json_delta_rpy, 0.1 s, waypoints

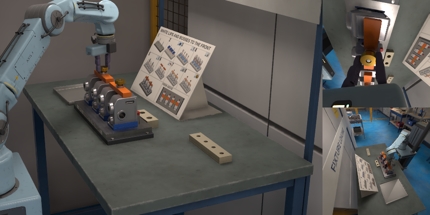R 560 430 184, 0 1 -100, 94 34 0, 32. Base. Camera -62 -1403 707, 40 86 -33, 91 -42 0

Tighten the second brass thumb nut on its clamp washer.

{"arm": {"position": {"x": 2.7, "y": -8.4, "z": 0.0}, "rotation": {"roll": -0.1, "pitch": 0.2, "yaw": -27.4}, "grip": 0.01}}
